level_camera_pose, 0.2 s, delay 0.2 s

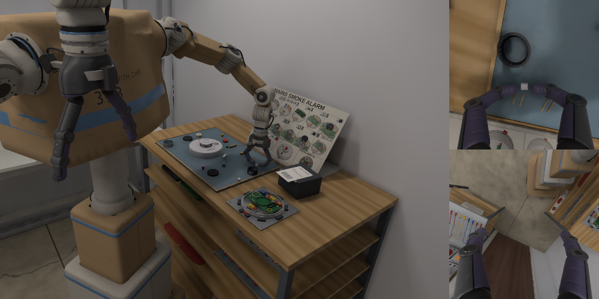R -181 243 463, 0 100 0, 44 0 90, 126, tips 0 -74 146, 0 74 147. L 168 693 1237, 0 100 0, -84 0 55, 19, tips 0 18 130, 0 -18 131. Base. Camera 707, 2 45 89, 100 -5 0
R455561366500600500544500590126t500500500i500500500 L542673559500600500416500555019t500500500i500500500 B500500500

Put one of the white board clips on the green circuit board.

L542674559500600500416500555020
